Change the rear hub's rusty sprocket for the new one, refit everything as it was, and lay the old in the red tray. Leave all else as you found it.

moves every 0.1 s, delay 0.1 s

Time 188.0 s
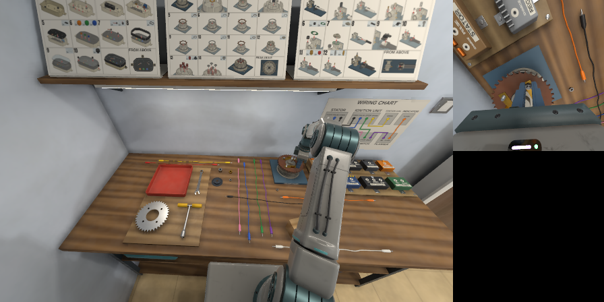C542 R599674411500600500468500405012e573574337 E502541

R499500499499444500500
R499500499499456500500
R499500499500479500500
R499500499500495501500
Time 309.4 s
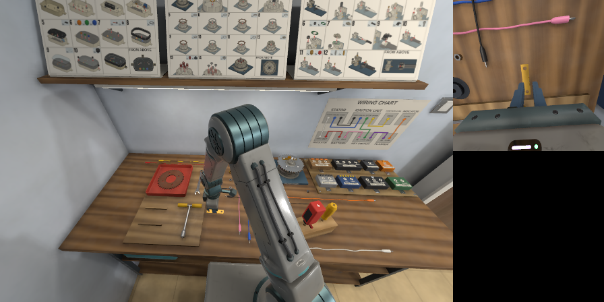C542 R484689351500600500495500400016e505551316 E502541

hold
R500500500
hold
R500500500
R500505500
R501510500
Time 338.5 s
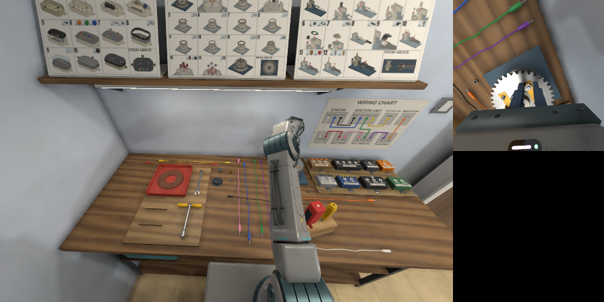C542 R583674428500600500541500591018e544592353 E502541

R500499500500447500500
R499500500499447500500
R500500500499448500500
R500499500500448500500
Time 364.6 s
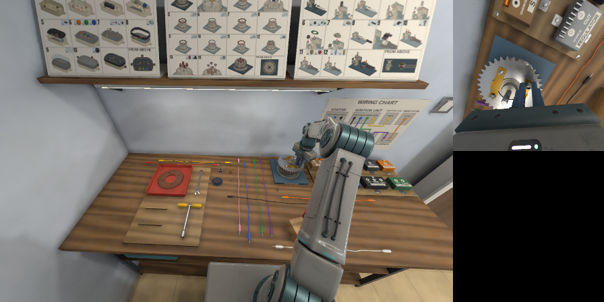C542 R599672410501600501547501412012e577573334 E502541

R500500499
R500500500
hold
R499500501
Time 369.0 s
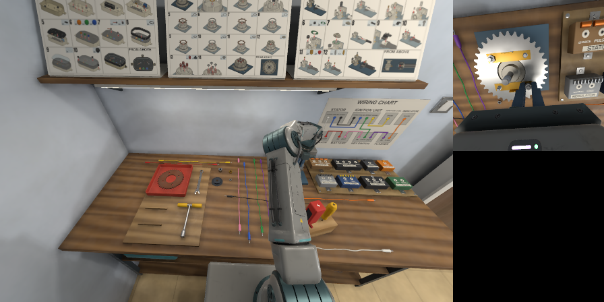C542 R599673411500600500600500495013e543586350 E502541

R500501500500483500500
R500500499501472500500
R501500499500459500500
R500499500500450500500
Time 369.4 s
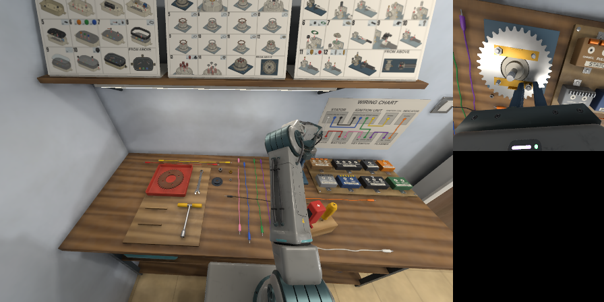C542 R599673411500600500596500526018e544584350 E502541

R500500500500445500500e509493497
R500499500500444501500
R500500500500444500500
R501500500500444500500
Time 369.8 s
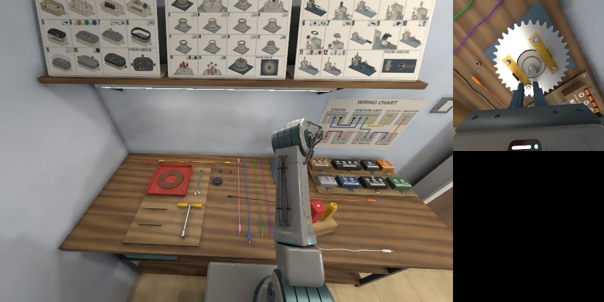C542 R599673411500600500548500588018e548581348 E502541

R500499500500444500500
R500499500500444500500
R500500500499444500500
R500500500499445500500
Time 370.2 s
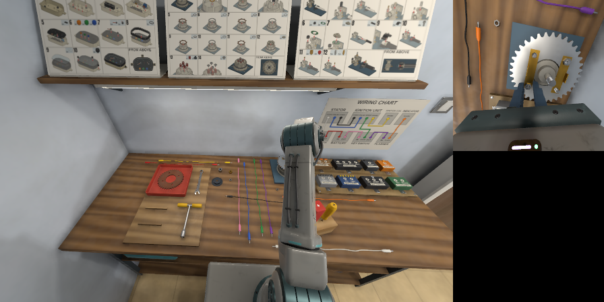C542 R599673411500600500467500594018e553578345 E502541

R500500500500445501500
R500499499500444501500e511496495
R500499499500444500500
R499500500500444500500
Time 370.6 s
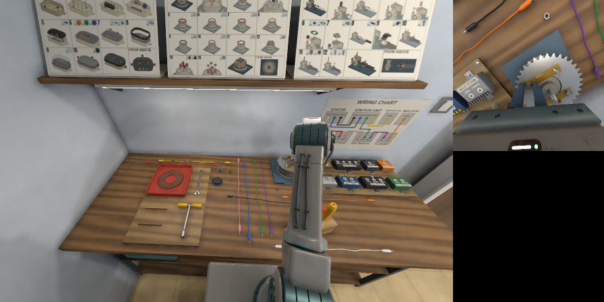C542 R599673411500600500408500540018e559576343 E502541

R500500500500444500500
R501500500500444500500
R500500500499444500500
R499500500499444500500
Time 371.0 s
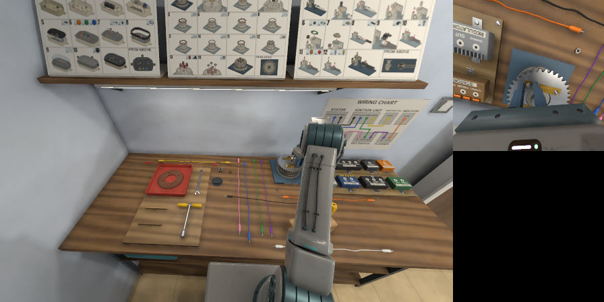C542 R599673411500600500409500459018e565574340 E502541

R500500500500445500500
R500499500500445500500
R500499500500444500500
R500500500500445501500
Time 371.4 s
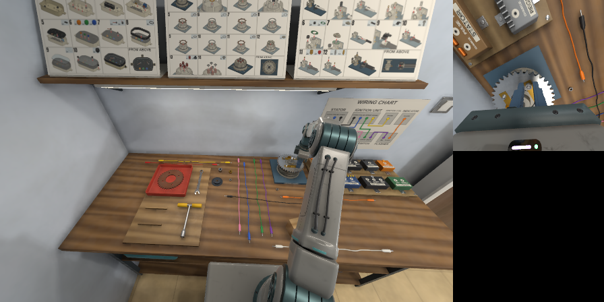C542 R599673411500600500468500405018e571574338 E502541

R500501499500453501500
R500500500500463500500
R499500500500471500500
R500500500500478500482
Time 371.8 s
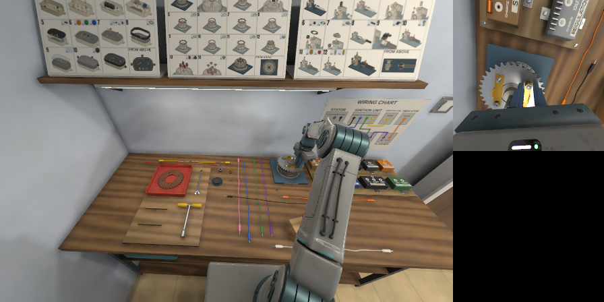C542 R599673411500600500532500405018e576574336 E502541

hold
R500500500500502500500
R500500500500515500500
R500500500500527500500
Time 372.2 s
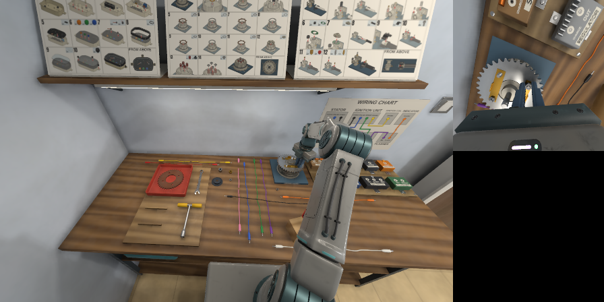C542 R599673411500600500540500409012e578575335 E502541

R500500500500541500500
R500500500500551500500e484498507
R500500500500555499500
R500500500500555499500
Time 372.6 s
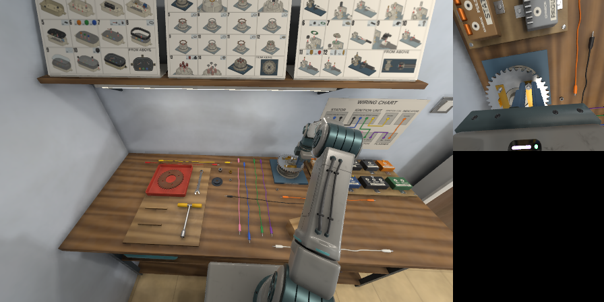C542 R599673411499600500488500401012e573574337 E502541

R500500500500555499500
R500500500500556500500
R500500500500556500500
R500500500500556500500
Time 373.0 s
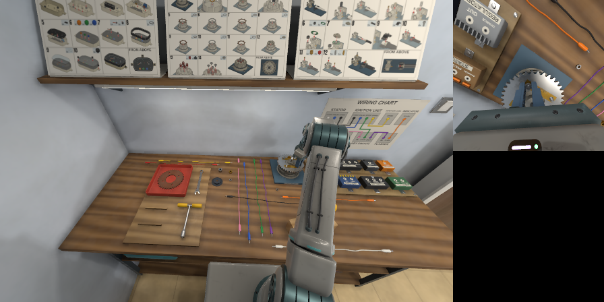C542 R599673411500600500414500450012e567574340 E502541

R500500500500556500500
R500500500500556499500
R500500500500556499500
R500500500500556500500
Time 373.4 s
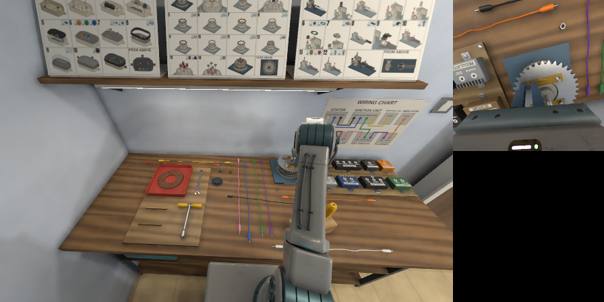C542 R599673411500600500405500530012e561575342 E502541

R500500500500555500500
R500500500500555499500
R500500500500556499500e484507507
R500500500500556500500
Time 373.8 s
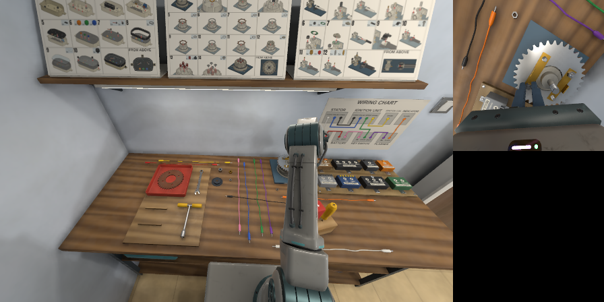C542 R599673411500600500457500590012e556577344 E502541

R500500500500556500500
R500500500500556499500
R500500500500556499500
R500500500500555499500
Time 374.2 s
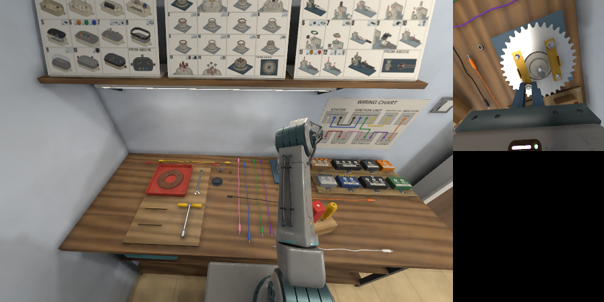C542 R599673411500600500538500593012e550580347 E502541

R500500501500555500500
R500500501500556500500
R500500501501556499500e487510506
R500500501501552499500
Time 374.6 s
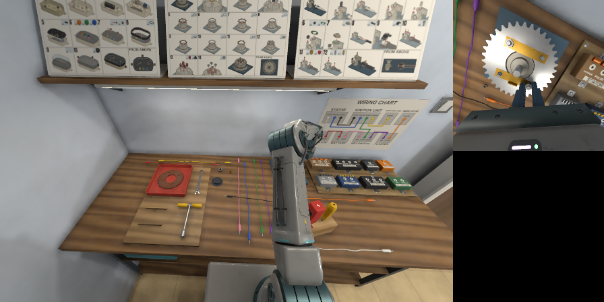C542 R599673411499600500594501535012e546583349 E502541

R501500501500533499500
hold
R501500501500502500500
hold
